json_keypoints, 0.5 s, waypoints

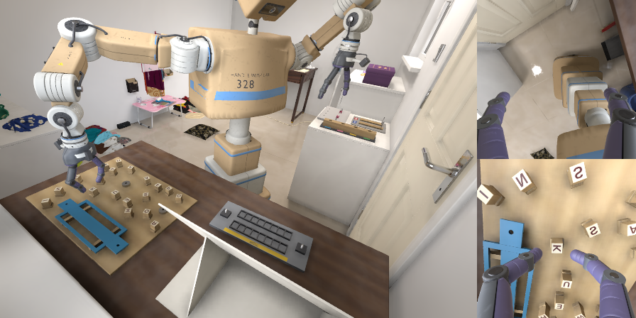R 102 -637 799, 0 1 -100, -58 81 0, 38, tips 0 -28 146, 0 27 146. L 308 201 1090, 0 0 -100, 0 -100 0, 126, tips 0 75 146, 0 -74 147. Base. Camera 802 -574 1292, -68 50 -54, 54 84 10
{"right": {"points": [101.8, -637.8, 919.1, 118.8, -660.7, 799.0, 85.0, -613.5, 799.3], "thumb": [0.0, -27.8, 146.3], "index": [0.0, 26.8, 146.4]}, "left": {"points": [308.4, 200.4, 1209.8, 308.4, 127.5, 1089.7, 308.5, 273.6, 1089.9], "thumb": [0.0, 74.6, 146.0], "index": [0.0, -74.0, 146.6]}, "base": [0.0, 0.0, 0.000]}

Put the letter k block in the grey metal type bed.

{"right": {"points": [100.8, -637.8, 893.2, 118.3, -660.5, 773.1, 83.5, -613.8, 773.3], "thumb": [0.0, -28.0, 146.0], "index": [0.0, 27.2, 146.5]}, "left": {"points": [308.2, 200.3, 1209.7, 308.3, 127.3, 1089.7, 308.4, 273.4, 1089.8]}}
